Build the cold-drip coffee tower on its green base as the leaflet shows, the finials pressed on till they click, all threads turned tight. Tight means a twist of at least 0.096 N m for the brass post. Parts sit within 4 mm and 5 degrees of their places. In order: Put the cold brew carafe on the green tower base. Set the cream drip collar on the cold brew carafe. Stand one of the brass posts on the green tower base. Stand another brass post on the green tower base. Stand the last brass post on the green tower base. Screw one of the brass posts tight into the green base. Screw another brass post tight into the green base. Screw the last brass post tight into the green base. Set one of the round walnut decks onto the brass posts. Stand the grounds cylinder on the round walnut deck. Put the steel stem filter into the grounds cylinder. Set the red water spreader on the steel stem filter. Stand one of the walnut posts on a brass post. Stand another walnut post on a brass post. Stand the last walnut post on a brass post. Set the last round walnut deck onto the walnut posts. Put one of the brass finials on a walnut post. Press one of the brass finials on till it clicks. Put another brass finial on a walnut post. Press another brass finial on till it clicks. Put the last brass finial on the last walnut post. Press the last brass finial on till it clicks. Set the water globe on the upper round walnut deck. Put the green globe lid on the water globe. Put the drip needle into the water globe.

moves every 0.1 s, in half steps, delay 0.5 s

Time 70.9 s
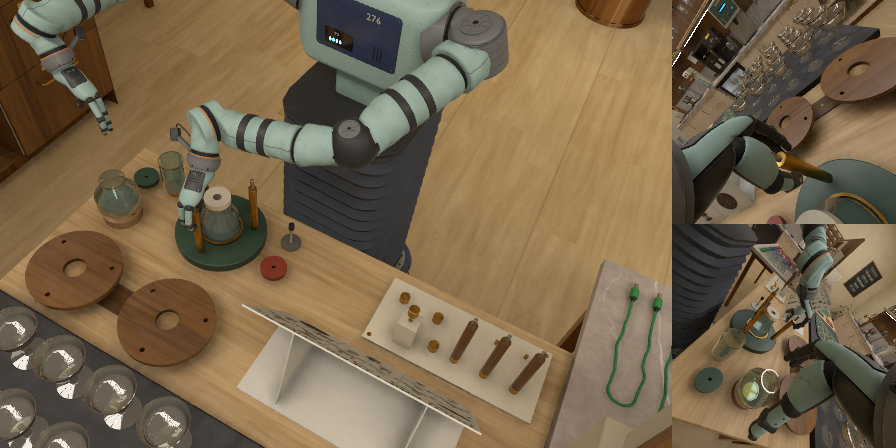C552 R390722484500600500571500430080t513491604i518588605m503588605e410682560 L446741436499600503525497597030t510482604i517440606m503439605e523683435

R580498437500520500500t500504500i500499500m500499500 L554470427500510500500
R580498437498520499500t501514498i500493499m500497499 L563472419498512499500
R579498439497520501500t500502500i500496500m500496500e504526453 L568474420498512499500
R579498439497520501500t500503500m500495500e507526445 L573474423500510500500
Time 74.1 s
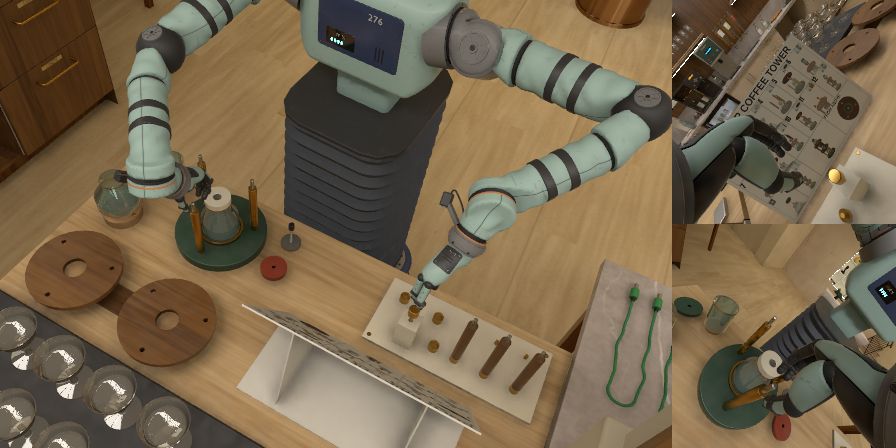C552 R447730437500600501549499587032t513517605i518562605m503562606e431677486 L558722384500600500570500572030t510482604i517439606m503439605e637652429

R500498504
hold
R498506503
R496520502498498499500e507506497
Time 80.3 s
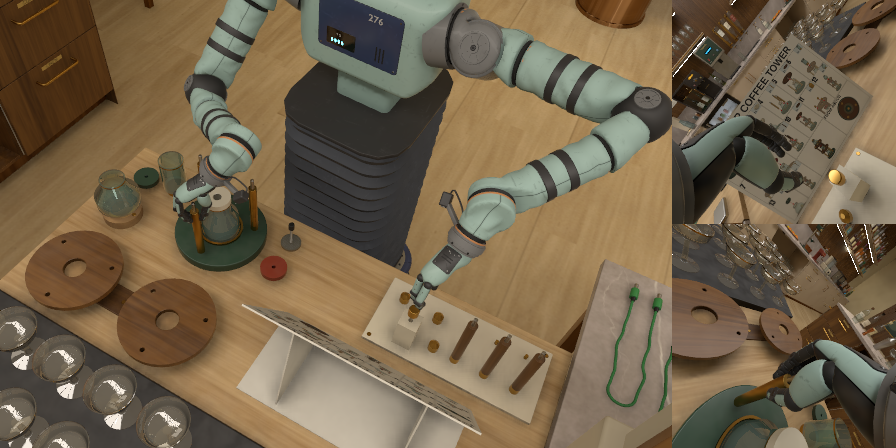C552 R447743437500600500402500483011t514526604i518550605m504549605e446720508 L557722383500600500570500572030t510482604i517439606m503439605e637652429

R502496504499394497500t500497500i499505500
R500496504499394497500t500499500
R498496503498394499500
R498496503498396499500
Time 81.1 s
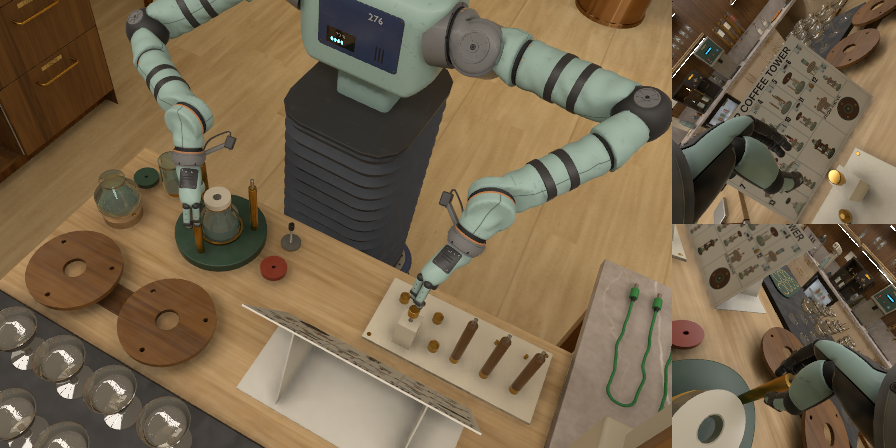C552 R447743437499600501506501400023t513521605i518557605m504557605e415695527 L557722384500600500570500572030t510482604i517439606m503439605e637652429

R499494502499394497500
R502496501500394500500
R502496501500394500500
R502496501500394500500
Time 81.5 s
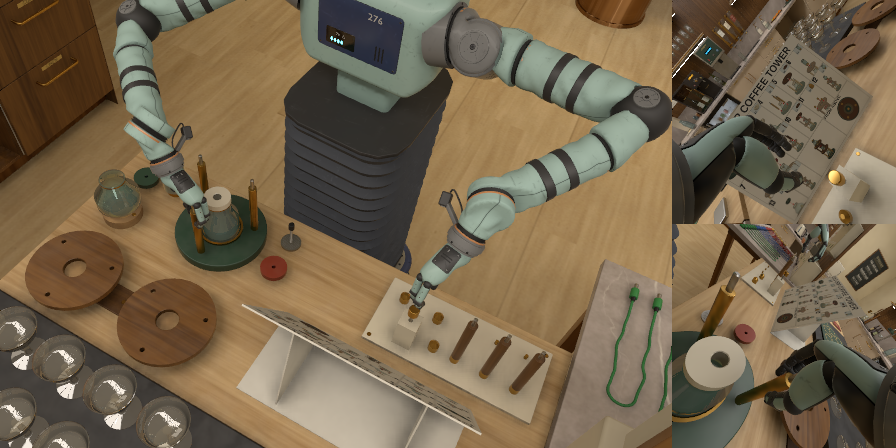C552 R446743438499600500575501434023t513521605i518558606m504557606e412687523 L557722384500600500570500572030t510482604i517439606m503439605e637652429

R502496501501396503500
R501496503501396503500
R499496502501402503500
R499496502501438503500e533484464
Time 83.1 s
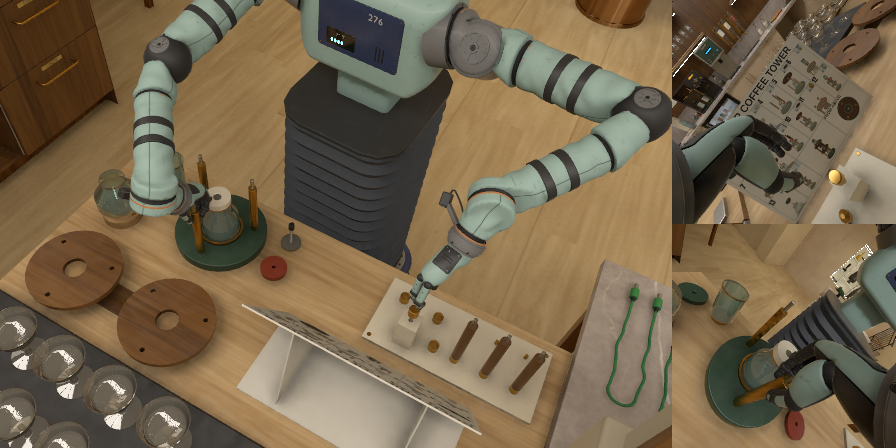C552 R446742437500600500549500587014t513525605i518552606m504552606e434682485 L557722383500600500570500572030t510482604i517439606m503439605e637652429

R501498503500544500500t501513496i499494497m500496498
R500498504500586500500
R501496506500602500500i500493498
R501496506498604499500i500492498
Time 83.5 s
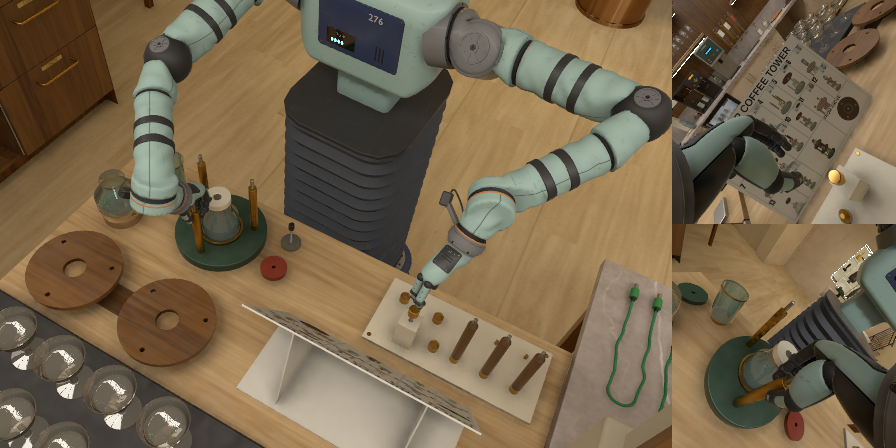C552 R446742437500600500549500587012t513525605i518549606m503550605e434682486 L557722384500600500570500572030t510482604i517439606m503439605e637652429

R500496504498604499500t501514495i500491497
R501496503499604497500t502516495i499490497m501495498
R501496503499606497500i499490496m501494498e456504584
R501496503498606499500
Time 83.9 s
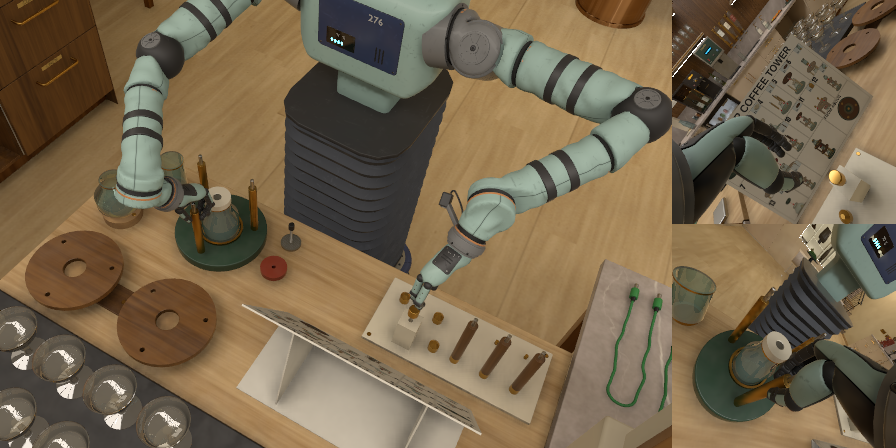C552 R446743437500600500582500557011t513527604i517550605m503550605e429683490 L557722383500600500570500572030t510482604i517439606m503439605e637652429

R501496503498606499500
R500498504498604499500
R501498503498604499500
R502498504498604499500
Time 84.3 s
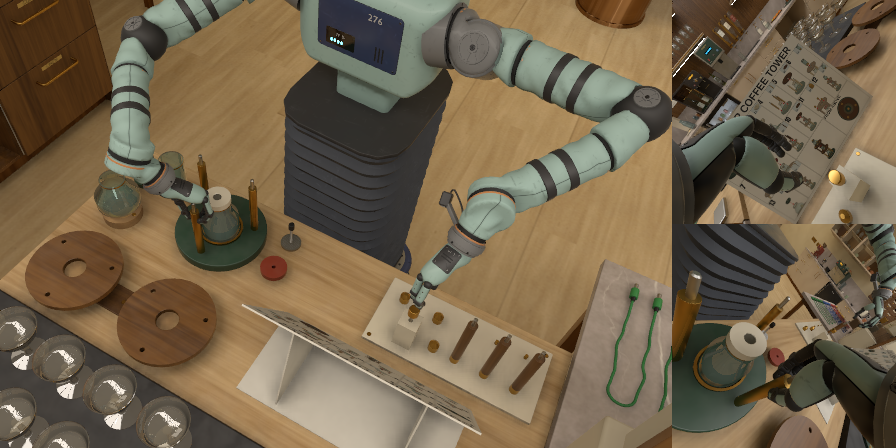C552 R446743437499600501598501481010t512527604i518550605m503551605e418687508 L557722384500600500570500572030t510482604i517439606m503439605e637652429

R501498503498604499500
R499498502498606499500
R499496502499606502500
R499496502499606502500
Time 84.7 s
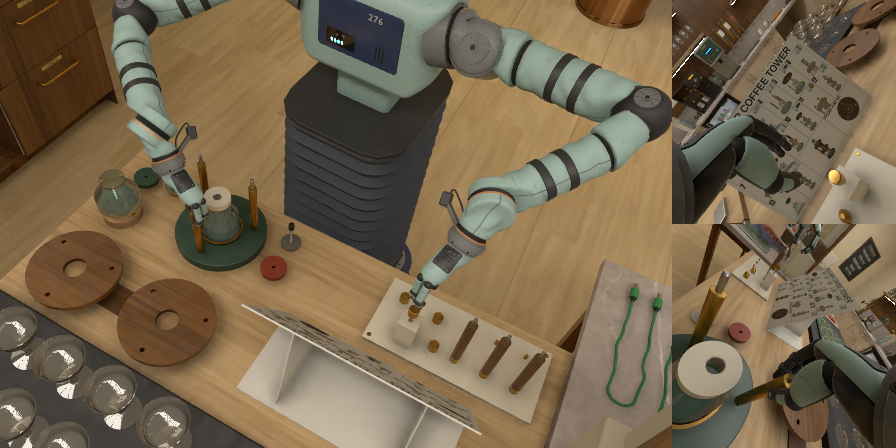C552 R447743437499600501554501416010t512528604i519550605m504551606e411684522 L557722384500600500570500572030t510482604i517439606m503439605e637652429

R499498502499606502500
R499496502501606503500
R498496503501606503500
R498496503501598503500
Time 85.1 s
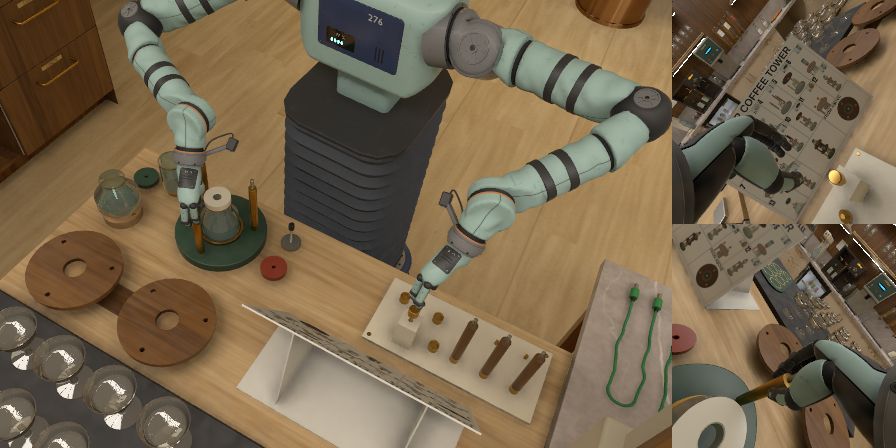C552 R447743437501600501476501403010t512528604i519551605m504551606e412689524 L557722384500600500570500572030t510482604i517439606m503439605e637652429

R499496502502560504500
R499496502501520503500
hold
hold
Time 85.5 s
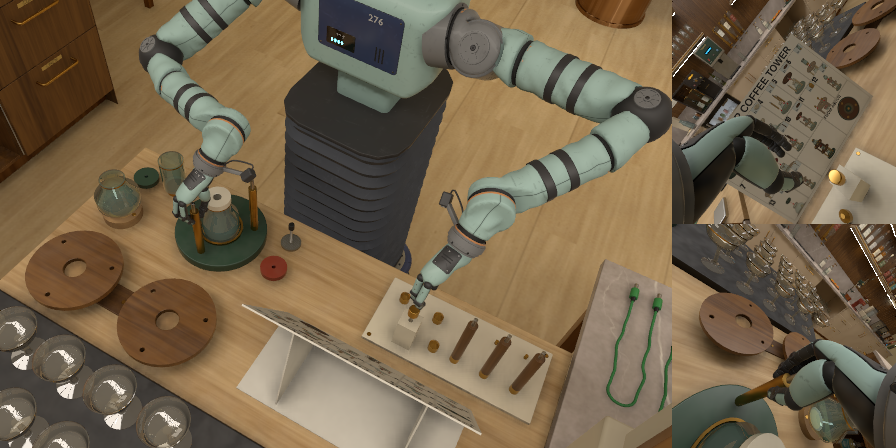C552 R447743437502600499413501451010t513528604i519550605m504551606e423701513 L557722383500600500570500572030t510482604i517439606m503439605e637652429

R498496503502496501500t502512496i499492497m500495498
R498496503502484501500t501504499i499497499m500498499
R500496504500450500500t500499500i500501500m500501500
R500496504500414500500i500502500m500502500
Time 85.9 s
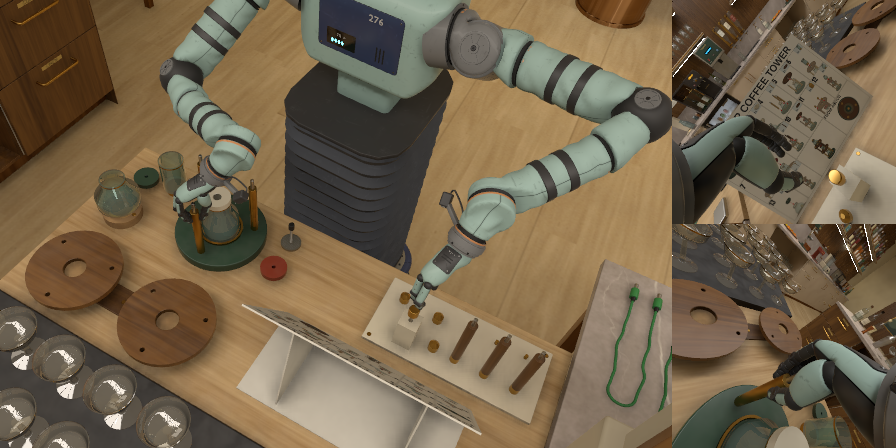C552 R447743437501600499401501486010t513527604i519550605m504550605e434709506 L557722384500600500570500572030t510482604i517439606m503439605e637652429

R500496504498398499500t499498500i500502500m500503500e426446557
R500496504498394499500t499498500i500502500m500503500
R501496503498394499500t499495500i500504500m500506500
R502496504498394499500t499496500i500505500
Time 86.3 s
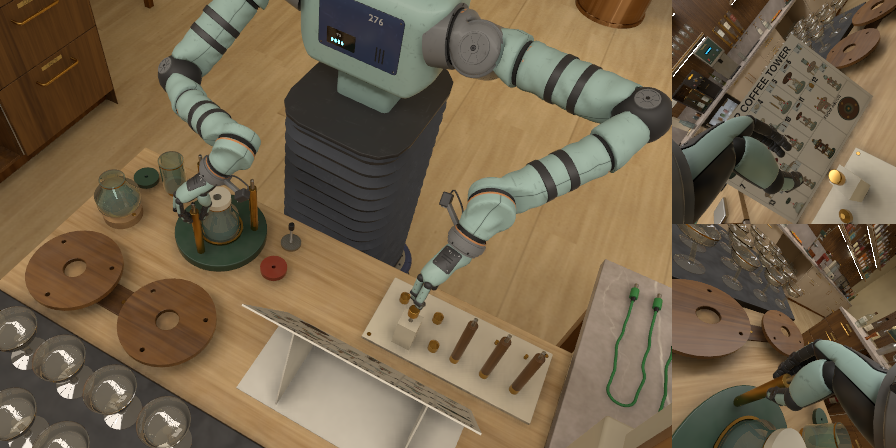C552 R447743437500600500403500475011t514527605i518551605m504550605e433708506 L557722383500600500570500572030t510482604i517439606m503439605e637652429

R501496506498394499500t500498500i499503500m500503500e463438536
R500498504499394497500
R498496503499394497500
R494496501498396499500
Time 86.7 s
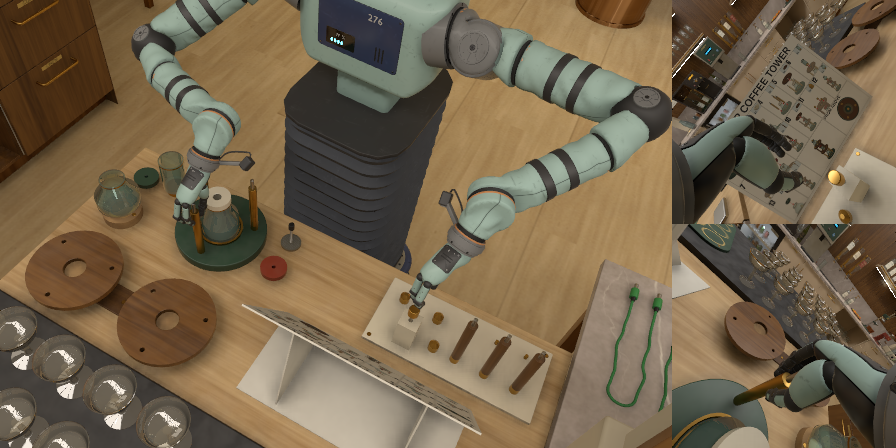C552 R447743437500600501447501415017t513524605i519554605m504553606e419698518 L557722384500600500570500572030t510482604i517439606m503439605e637652429

R496494500498396499500
R498492499498396496500
R502494501498394496500
R502496501498394499500
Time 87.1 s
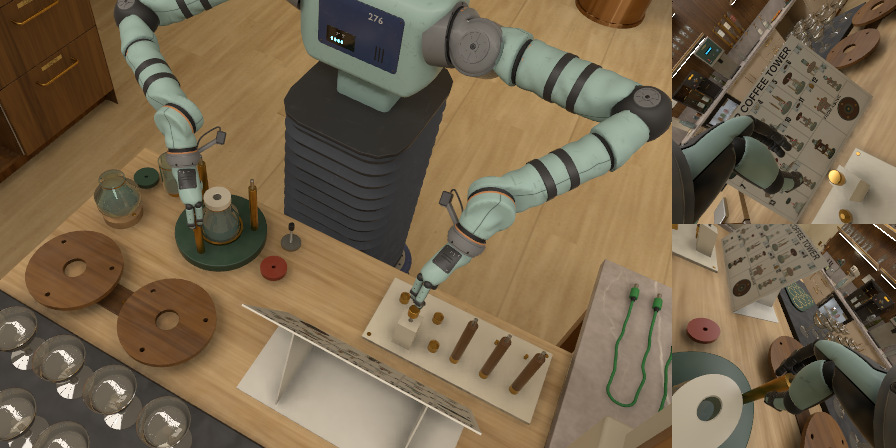C552 R447743438499600502525502403023t513521605i518558605m504557606e411686525 L557722384500600500570500572030t510482604i517439606m503439605e637652429

R502496501500394500500
R502496501500394500500
R502496501500394500500
R502496501501396503500
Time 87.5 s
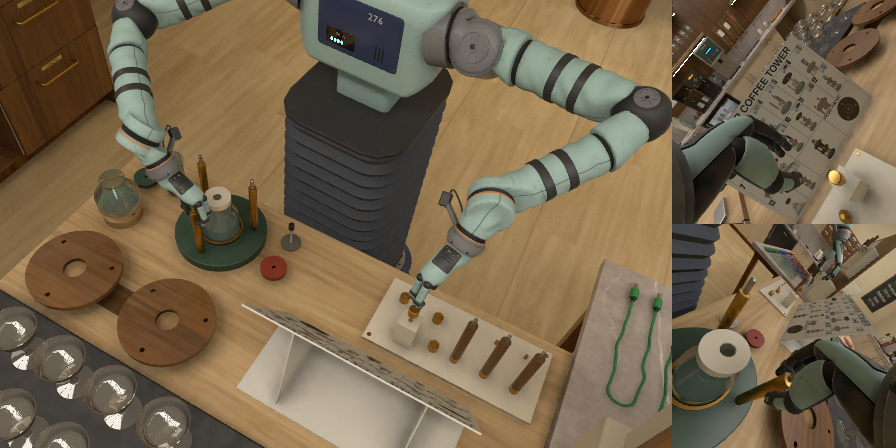C552 R446743438500600500587500450023t513522605i518557605m504557606e412683518 L557722384500600500570500572030t510482604i517439606m503439605e637652429

R499496502501396503500
R499496502499402502500
R501496503499438502500
R501496503501478503500
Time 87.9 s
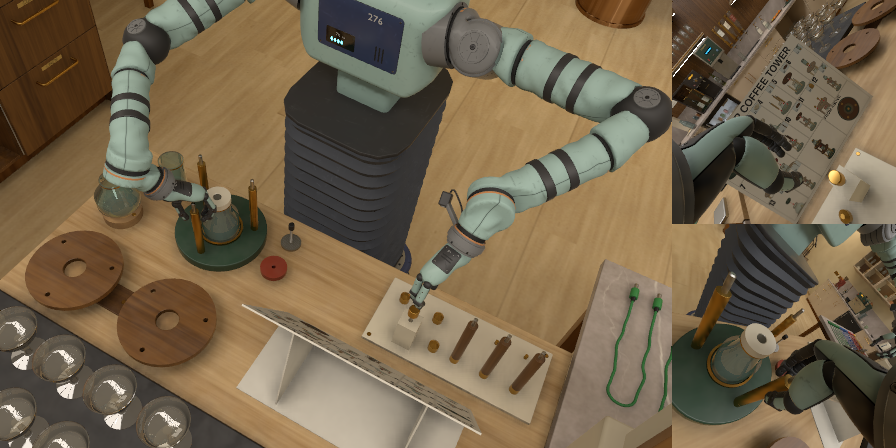C552 R446743438501600499596499528023t513522605i518557605m504557606e421684501 L557722384500600500570500572030t510482604i517439606m503439605e637652429

hold
hold
Rt500504500i500497500m500497500
Rt500506500i500495500m500494500
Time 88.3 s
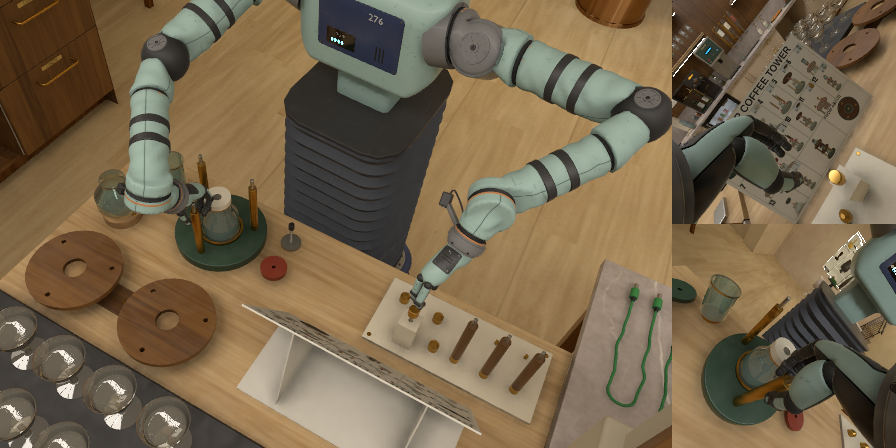C552 R446742437501600499553500585023t513522605i518557605m504557606e433682487 L557722383500600500570500572030t510482604i517439606m503439605e637652429

Rt500506500i500495500
Rt500506500i500494500m500494500
Rt499500500i500494500m500494500
Ri500496500m500494500
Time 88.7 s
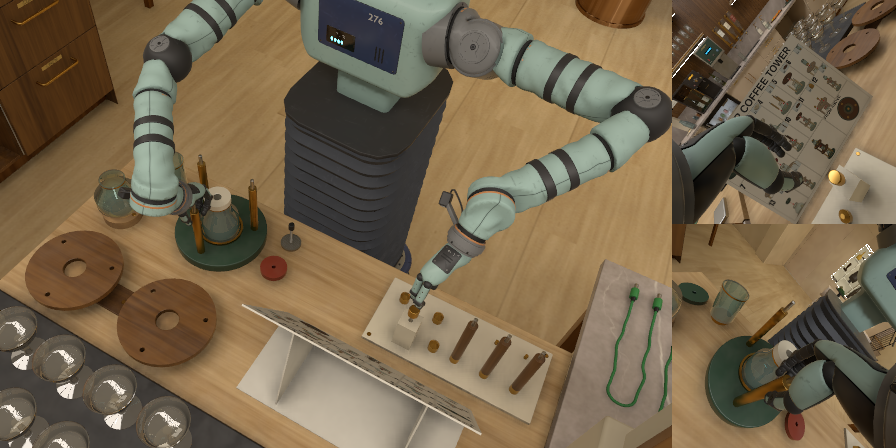C552 R446742437500600500549500587023t513522605i518557605m504557606e434682485 L557722384500600500570500572030t510482604i517439606m503439605e637652429

Rt500508497i500496498m500498498
Rt501516495i500494497m500498497
R499498502500506500500t501519494i500492497m500497497
R498498503500544500500t501515496i499494498m500497499
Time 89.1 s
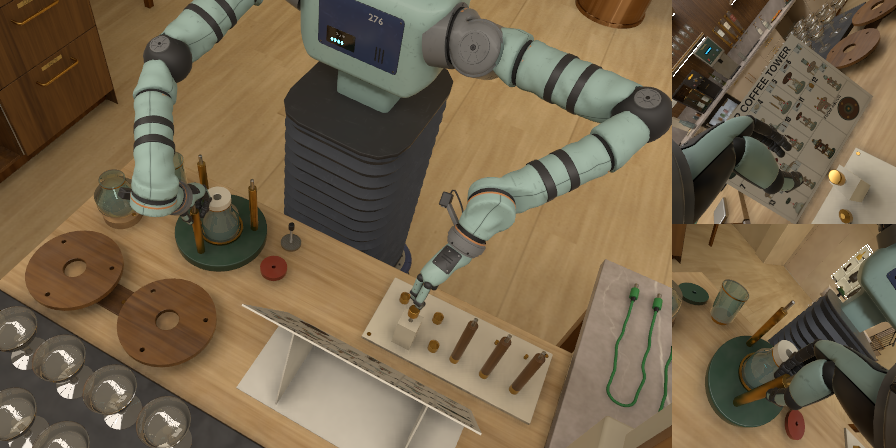C552 R446742437500600500549500587013t513526605i518552606m504551606e434681485 L557722383500600500570500572030t510482604i517439606m503439605e637652429

R500496504500586500500t501513496i499493498m500496499
R501496506499602497500t502513496i499492497m500495498
R501498506499604497500t502515495i499490497e440510571
R501498506498606499500t502517494i499490496m501494497
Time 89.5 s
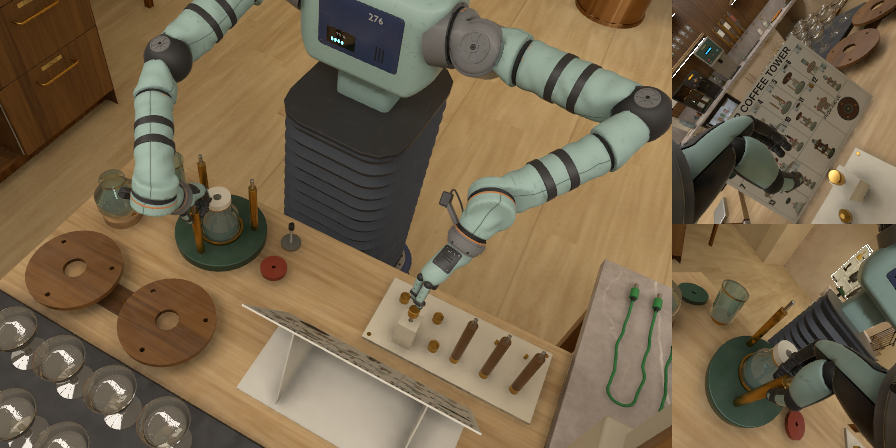C552 R446743437500600500550500587011t513526605i518550605m503550605e434682485 L557722384500600500570500572030t510482604i517439606m503439605e637652429

R502496504498606499500i499490496
R501496503499606497500
R501496503499606497500t503517494
R501498503498604499500
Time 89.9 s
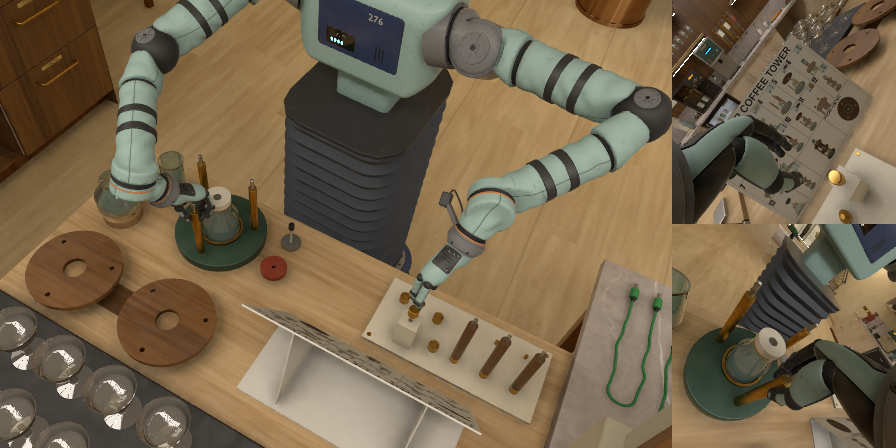C552 R446743437500600500592500540010t513527605i518551605m503550605e426683494 L557722384500600500570500572030t510482604i517439606m503439605e637652429

R501498503498604499500
R502498504499602497500
R502498504499600497500e501524529
R501498503498602499500
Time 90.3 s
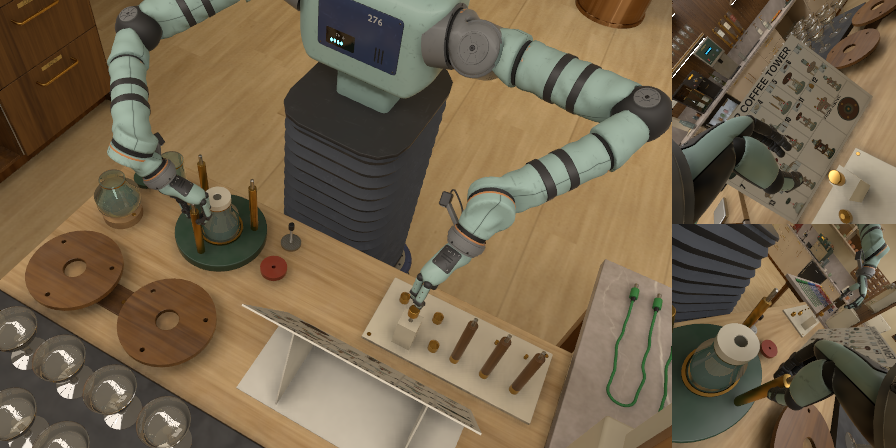C552 R446743437499600501592501461010t512528605i518551605m504551605e415685512 L557722384500600500570500572030t510482604i517439606m503439605e637652429

R501496503497606501500
R501496503497606501500
R500496500499606502500
R499496502501606503500
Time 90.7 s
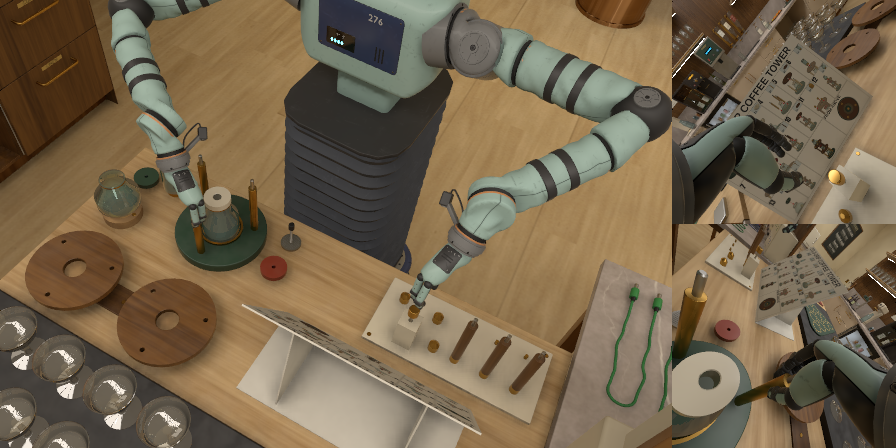C552 R447743437500600501538501407010t512528604i518551605m504551605e410680523 L557722384500600500570500572030t510482604i517439606m503439605e637652429

R499496502499606502500
R497496501501606503500
R498496503501602503500e570538435
R499496502501564503500
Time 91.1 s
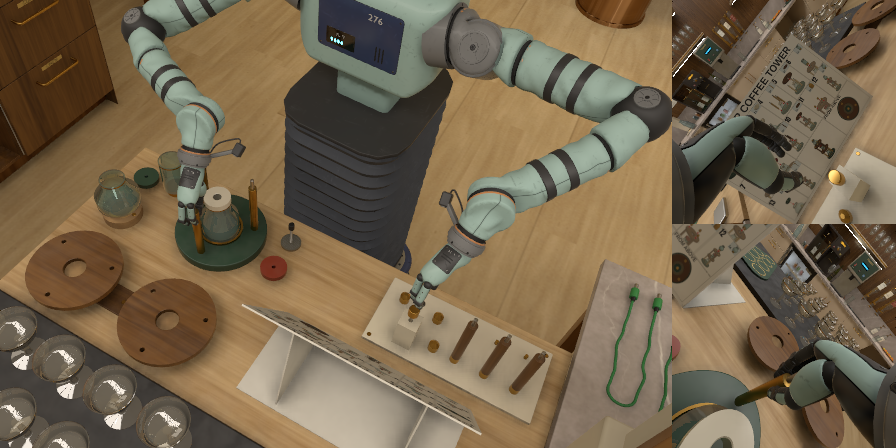C552 R447743437501600500459501409010t513528604i518551605m504551605e414692523 L557722384500600500570500572030t510482604i517439606m503439605e637652429

R499496502501522503500
hold
hold
R498496503500496500500t501513495i499491497m500496498
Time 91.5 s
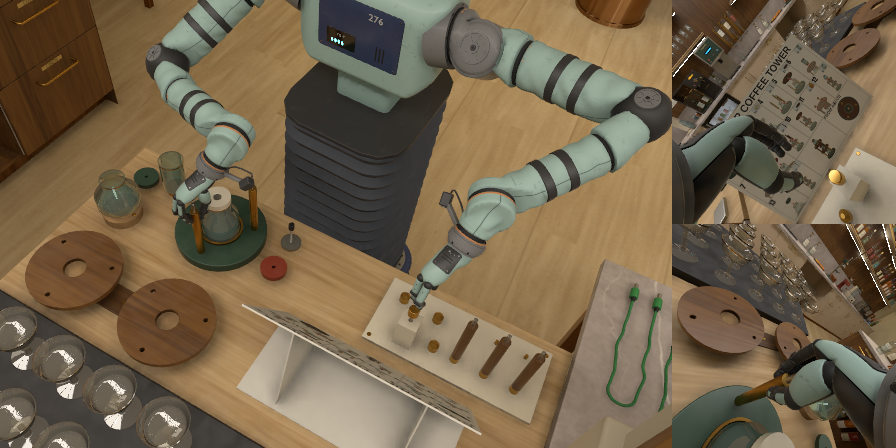C552 R447743437502600500406501467010t514528604i518551605m504550605e427704510 L557722383500600500570500572030t510482604i517439606m503439605e637652429

R498496503500486500500t500505499i500497499m500498500
R500496504500450500500t500499500i500501500m500501500
R500496504500414500500e441464548
R500496504500398500500t499499500i500502500m500502500
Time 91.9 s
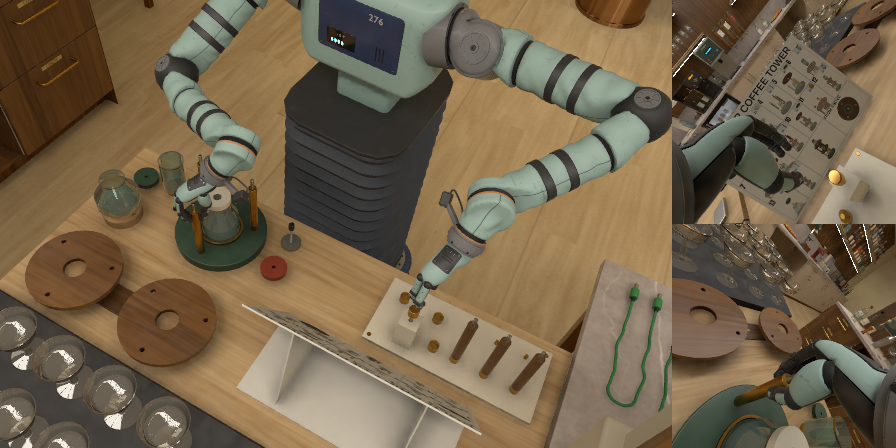C552 R447743437500600500401500485010t514528605i518551605m504550605e432706505 L557722384500600500570500572030t510482604i517439606m503439605e637652429

R501496503498394499500t499498500i500502500m500503500
R502496504498392499500t499495500i500504500m500505500
R502496504498392499500i500504500e453442551
R501496503498392499500t499497500m500503500
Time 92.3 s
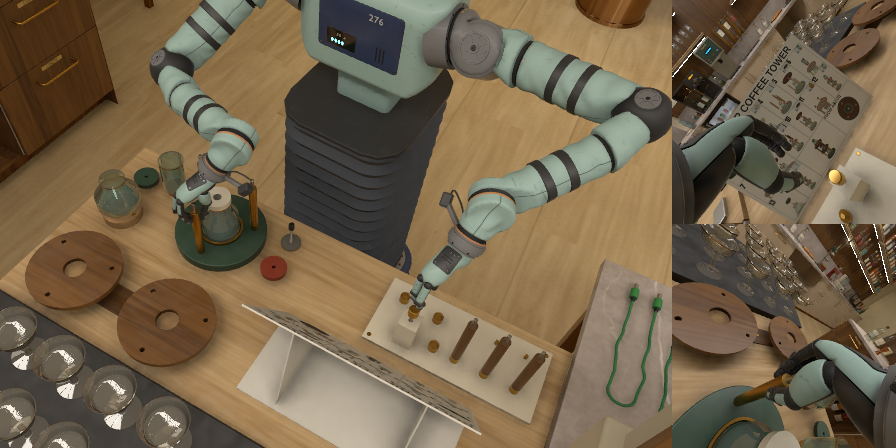C552 R447743437500600500408501460013t514526605i518553605m503551605e429705508 L557722383500600500570500572030t510482604i517439606m503439605e637652429

R500496504498394499500i500501500
R498496503499396497500m500501500
R496494502499400497500
R496494500497400498500
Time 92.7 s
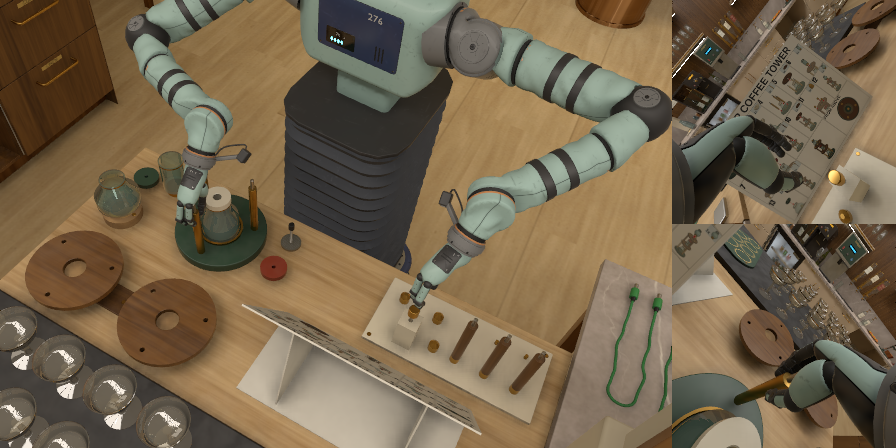C552 R447743437500600501465501406020t513523605i518556605m504555605e416695520 L557722384500600500570500572030t510482604i517439606m503439605e637652429

R498494499497396498500
R500494500498394496500t500501500
R502496501499394497500
R502496501500394500500
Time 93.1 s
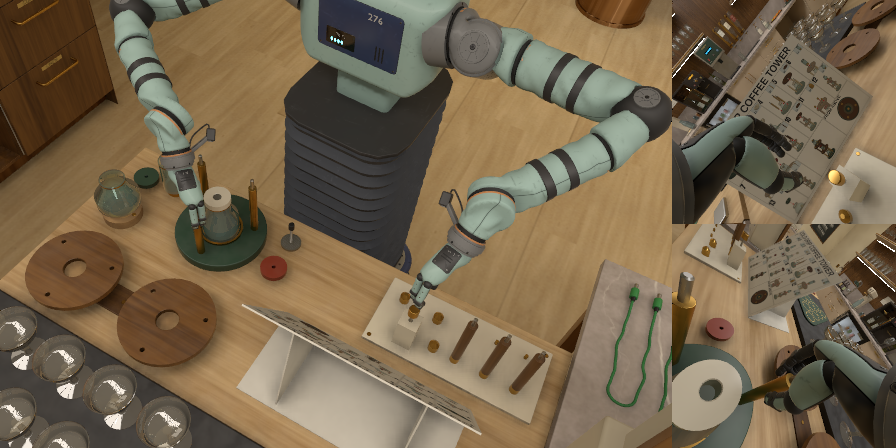C552 R447743438499600502543502410023t513521605i518558605m504557605e410682524 L557722384500600500570500572030t510482604i517439606m503439605e637652429

R502496501499394502500
R502496501499394502500
R499496502500394500500
R499498502500394500500
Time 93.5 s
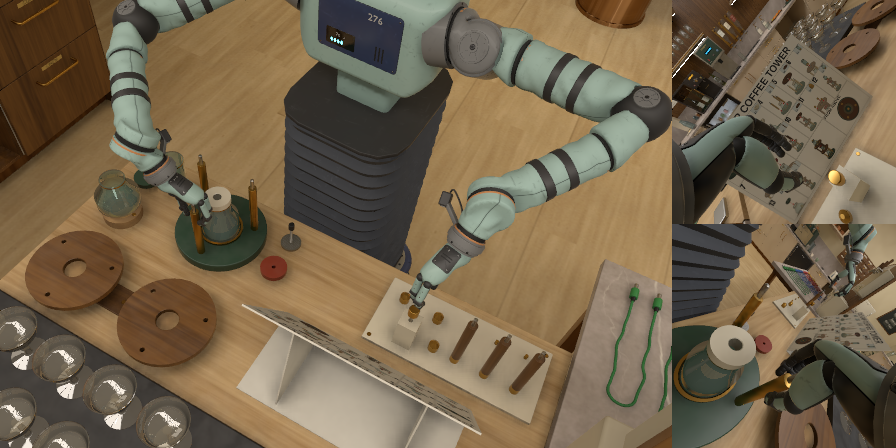C552 R446743438500600500594500466023t513521605i518557605m504557605e413683515 L557722384500600500570500572030t510482604i517439606m503439605e637652429

R502498501499400502500
R502496501501436503500
R499496502501476503500
hold
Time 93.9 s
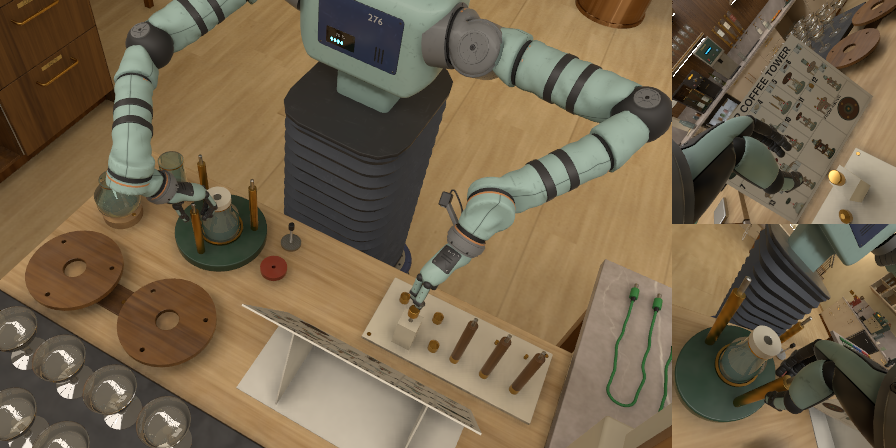C552 R446743437500600500589500545023t513522605i518557605m504557605e423683497 L557722384500600500570500572030t510482604i517439606m503439605e637652429

hold
R500498504
hold
Rt500506500i500495500m500495500
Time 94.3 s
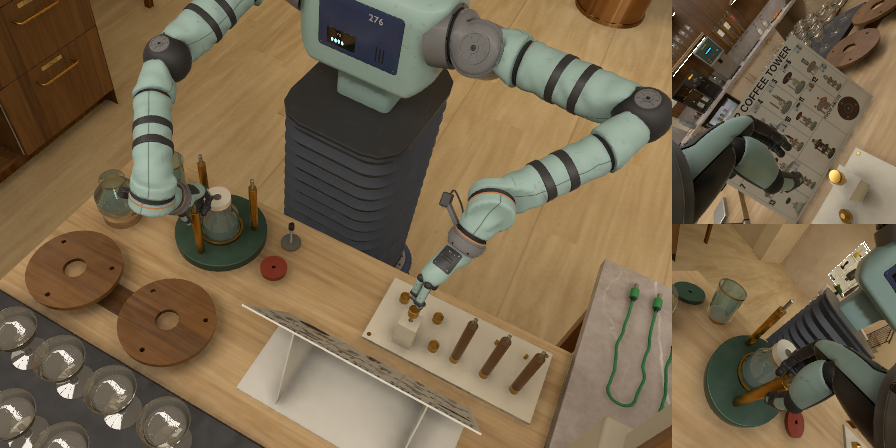C552 R446742437500600500550500586023t513522605i518557605m504557605e434681486 L558722383500600500570500572030t510482604i517439606m503439605e637652429

hold
Rt500506500i500495500m500495500
Rt500501500i500494500m500495500
Ri500495500m500495500
